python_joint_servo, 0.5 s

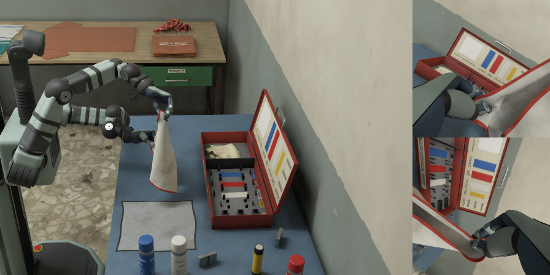R joints 157 -16 34 63 76 -28 -65, 553 -145 325, 12 -79 -60, 99 14 0, 0, tips 13 37 104, 19 42 105, 4 38 106, -10 38 102. L joints 72 15 127 121 71 79 29, 522 -65 166, 55 -82 -15, -83 -55 -1, 0, tips 10 -34 105, 18 -41 105, 2 -39 106, -11 -38 102. Torso joints 554. Base. Camera 556 -1609 1132, 8 85 -52, 100 -8 3
right.servo_j([2.743, -0.276, 0.598, 1.093, 1.319, -0.482, -1.143])
right.gripper.move(0.000)
right.move_thumb(0.013, 0.037, 0.104)
right.move_index(0.019, 0.042, 0.105)
right.move_middle(0.004, 0.038, 0.106)
right.move_ring(-0.010, 0.038, 0.102)
left.servo_j([1.256, 0.262, 2.216, 2.103, 1.245, 1.371, 0.508])
left.gripper.move(0.000)
left.move_thumb(0.010, -0.034, 0.105)
left.move_index(0.018, -0.041, 0.105)
left.move_middle(0.002, -0.039, 0.106)
left.move_ring(-0.011, -0.038, 0.102)
torso.move(0.554)
base.move(0.000, 0.000, 0.000)

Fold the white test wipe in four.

right.servo_j([2.758, -0.180, 0.678, 1.082, 1.315, -0.582, -1.072])
right.move_thumb(0.016, 0.059, 0.092)
right.move_index(0.016, 0.025, 0.097)
right.move_middle(0.004, 0.032, 0.101)
right.move_ring(-0.011, 0.039, 0.102)
left.servo_j([1.472, 0.549, 2.218, 2.165, 1.263, 0.819, 0.470])
left.move_thumb(0.016, -0.060, 0.093)
left.move_index(0.016, -0.027, 0.099)
left.move_middle(0.004, -0.031, 0.102)
left.move_ring(-0.011, -0.039, 0.102)
